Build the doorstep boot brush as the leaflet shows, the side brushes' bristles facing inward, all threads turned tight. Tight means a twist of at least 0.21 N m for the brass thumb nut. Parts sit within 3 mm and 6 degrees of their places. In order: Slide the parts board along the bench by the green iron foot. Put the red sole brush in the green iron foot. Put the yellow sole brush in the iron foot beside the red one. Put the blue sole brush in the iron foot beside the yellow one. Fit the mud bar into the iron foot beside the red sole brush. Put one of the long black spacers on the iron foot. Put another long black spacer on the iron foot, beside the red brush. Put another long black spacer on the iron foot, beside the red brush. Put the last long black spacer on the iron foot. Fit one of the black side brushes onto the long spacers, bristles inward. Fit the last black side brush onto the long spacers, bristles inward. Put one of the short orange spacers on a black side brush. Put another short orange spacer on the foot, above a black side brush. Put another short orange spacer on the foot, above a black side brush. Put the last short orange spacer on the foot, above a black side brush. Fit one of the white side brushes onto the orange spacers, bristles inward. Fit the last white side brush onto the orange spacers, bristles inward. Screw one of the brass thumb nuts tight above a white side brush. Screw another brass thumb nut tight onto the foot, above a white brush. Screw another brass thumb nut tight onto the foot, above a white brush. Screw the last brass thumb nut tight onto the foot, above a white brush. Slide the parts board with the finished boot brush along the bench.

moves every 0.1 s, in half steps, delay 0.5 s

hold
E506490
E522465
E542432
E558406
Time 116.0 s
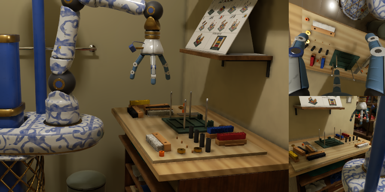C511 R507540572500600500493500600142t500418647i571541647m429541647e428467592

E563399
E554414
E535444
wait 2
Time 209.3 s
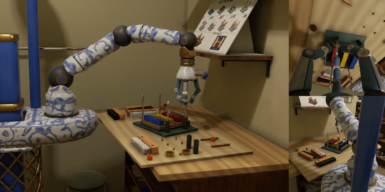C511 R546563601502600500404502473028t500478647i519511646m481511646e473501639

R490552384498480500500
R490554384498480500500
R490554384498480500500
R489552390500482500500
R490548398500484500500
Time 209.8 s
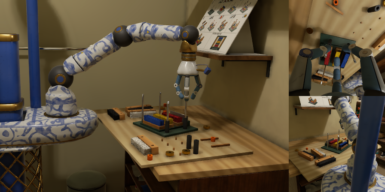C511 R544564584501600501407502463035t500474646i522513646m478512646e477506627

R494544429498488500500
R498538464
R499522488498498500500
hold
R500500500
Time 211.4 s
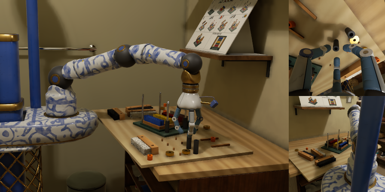C511 R543587547500600500417500444033t500476647i522512646m479512646e481524600

Rt500504500i495498500m504498500
Rt500504500i496498500m504498500
Rt500504500i496497500m504498500
Rt500504500i495497500m504497500
Rt500502499i496498498m503498498
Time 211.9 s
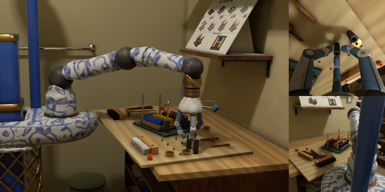C511 R543590547500600500417500444023t500481646i517510647m483510647e481525600

Rt500505497i492495495m508495495
Rt500509495i488493492m512493492
R500496502
R498476502
R496452503500498500500m511495494
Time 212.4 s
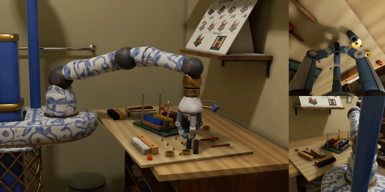C511 R543590547500600500417500444014t500485647i513508648m487507647e481525600

R492424513500492500500
R488408529500484500500
R483414554500468500500e487436555
R477432578502452500500e484428581
R474450602500438500500
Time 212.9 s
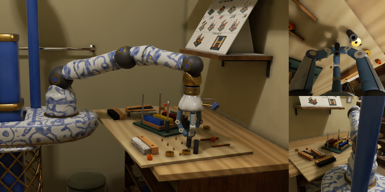C511 R543585548500600500418500443012t500486646i512507646m488506646e481523600

R470462615500428502500
R469468623500422502500
R469470625500420502500
R469470625500420502500
R469470627500418502500
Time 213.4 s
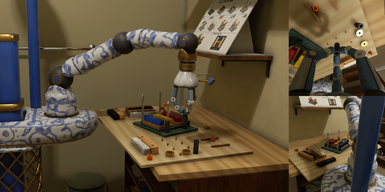C511 R538566563501600500440501420012t500486646i512507646m488507646e476505616

R469470625500420502500e434452550
R469470625502420502500e434458543
R471468625502420502500
R471468621500422502500
R472472614500426502500
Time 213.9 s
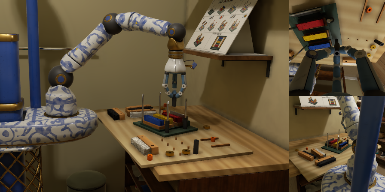C511 R530558595501600499507499400012t500486646i512507646m488507646e460486637

R476478600502436502500
R484492569502456500500
R492506537502476500500
R496510514
hold
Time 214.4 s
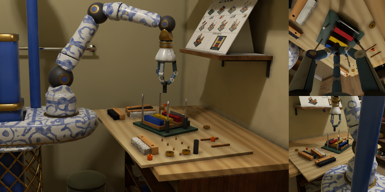C511 R522550627501600499570499428012t500486646i512507646m488507646e443477644

hold
R500500500500500500500
hold
R502510498502500504500
R504520498503500506500
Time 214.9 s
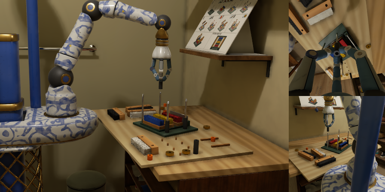C511 R520550636500600500584500445012t500486646i512507646m488507646e439475645

R504524498
R500522500
R498520500
R500518500
hold
hold
